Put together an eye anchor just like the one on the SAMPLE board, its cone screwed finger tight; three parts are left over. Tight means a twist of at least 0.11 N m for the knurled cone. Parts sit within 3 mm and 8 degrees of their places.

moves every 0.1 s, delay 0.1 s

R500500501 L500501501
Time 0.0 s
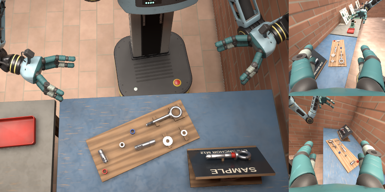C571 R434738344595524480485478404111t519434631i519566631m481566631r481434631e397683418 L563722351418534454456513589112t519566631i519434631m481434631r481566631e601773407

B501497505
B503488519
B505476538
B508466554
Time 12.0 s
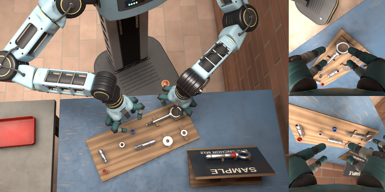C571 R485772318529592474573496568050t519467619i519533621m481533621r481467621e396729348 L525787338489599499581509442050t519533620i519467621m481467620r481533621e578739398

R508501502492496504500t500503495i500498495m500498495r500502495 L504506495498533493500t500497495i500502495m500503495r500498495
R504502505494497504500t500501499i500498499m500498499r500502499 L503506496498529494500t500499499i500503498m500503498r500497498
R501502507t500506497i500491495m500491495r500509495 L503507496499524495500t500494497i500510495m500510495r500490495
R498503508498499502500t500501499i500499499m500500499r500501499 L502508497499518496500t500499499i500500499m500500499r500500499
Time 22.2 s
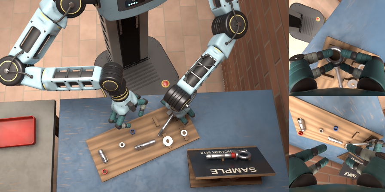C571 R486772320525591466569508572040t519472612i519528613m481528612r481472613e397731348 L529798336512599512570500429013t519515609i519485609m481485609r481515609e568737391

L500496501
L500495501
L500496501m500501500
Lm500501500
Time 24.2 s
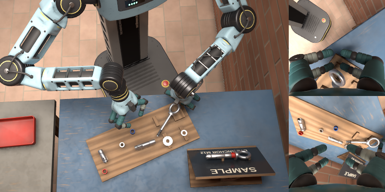C571 R486772320525591466569508572040t519472612i519528613m481528612r481472613e397731348 L533800349509598515584500446013t519515609i519485609m481486609r481515609e577742399

L495504494
L496504494
hold
hold
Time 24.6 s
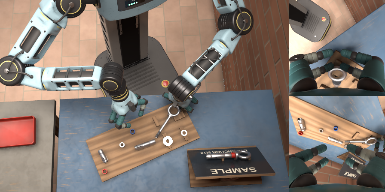C571 R486772320525591466569508572040t519472612i519528613m481528612r481472613e397731348 L532801347509598515584500446013t519515609i519485609m481486609r481515609e574742398

L499501500
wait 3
L499493499499500500500t500511501i500489501m500489501r500512501
L497487497498500500500t500514504i500486504m500486504r500518504
L493483490496501500500
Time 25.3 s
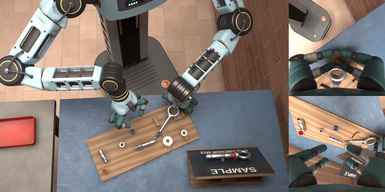C571 R487772320525591466569508572040t519472612i519528613m481528612r481472613e397731348 L531800346509598515584500446022t519520610i519481610m481482610r481519610e574741397

L488486484495501500500r500507503
L486492480494501500500r500501501
L485497479494501500500
L488503483494501500500
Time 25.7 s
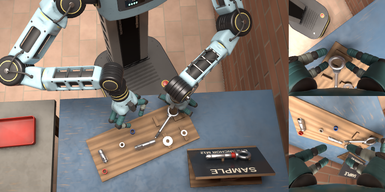C571 R486772320525591466569508572040t519472612i519528613m481528612r481472613e397731348 L528796341510599509584497446041t519529613i519472613m481472613r481529613e571739394

L491506488
L495506494
L498503497498500500500
L499501500
